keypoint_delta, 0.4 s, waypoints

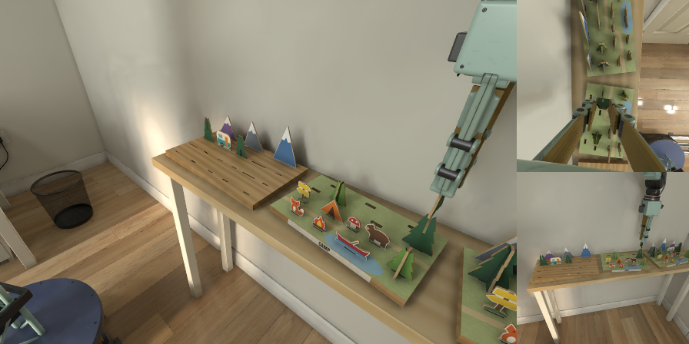R 315 236 355, 0 100 0, -75 0 -66, 29. Camera 1184, 0 54 84, 100 0 0

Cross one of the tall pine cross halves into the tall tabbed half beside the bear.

R498543499479500482522500520
